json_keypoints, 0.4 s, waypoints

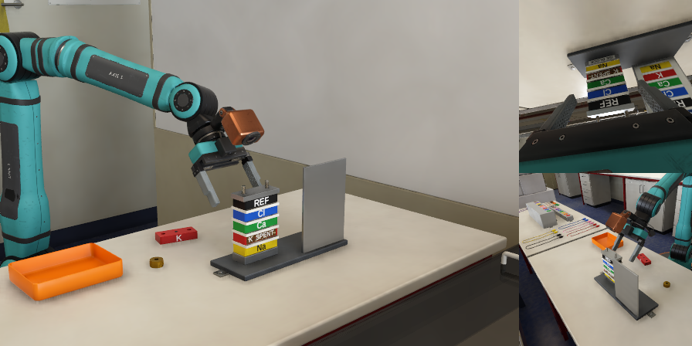R 757 -72 133, 60 -22 -77, 35 94 0, 110. Camera 1418 -1216 521, -45 85 -25, 88 47 0
{"arm": {"points": [685.6, -45.3, 225.5, 734.7, -132.7, 133.0, 780.0, -10.9, 133.2]}}

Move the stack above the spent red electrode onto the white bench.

{"arm": {"points": [717.3, -57.6, 198.3, 767.6, -145.4, 106.7, 812.3, -23.3, 106.6]}}
